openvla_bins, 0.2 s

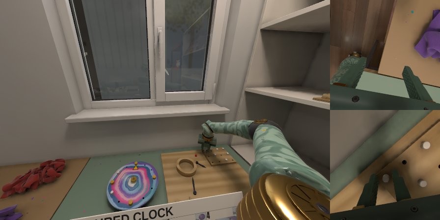R 286 278 781, 9 82 57, 94 11 -32, 28. L -566 368 135, 0 94 34, -17 -34 93, 70. Base. Camera 574, 0 -94 -35

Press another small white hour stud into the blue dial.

128 129 128 128 128 128 64 128 128 128 128 128 128 163 128 128 128
